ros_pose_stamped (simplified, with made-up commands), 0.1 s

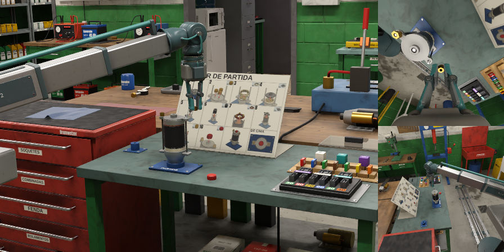R 474 689 1093, 0 1 -100, 64 76 1, 12. Base. Camera 1421 -1046 1480, -48 85 -22, 88 48 -3
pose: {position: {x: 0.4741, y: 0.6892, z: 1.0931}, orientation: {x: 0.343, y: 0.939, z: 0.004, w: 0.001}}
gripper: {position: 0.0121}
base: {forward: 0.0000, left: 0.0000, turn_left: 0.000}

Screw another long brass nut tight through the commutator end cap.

pose: {position: {x: 0.4546, y: 0.6731, z: 1.1161}, orientation: {x: 0.251, y: 0.968, z: 0.000, w: -0.002}}
gripper: {position: 0.0002}
base: {forward: -0.0002, left: 0.0000, turn_left: 0.000}
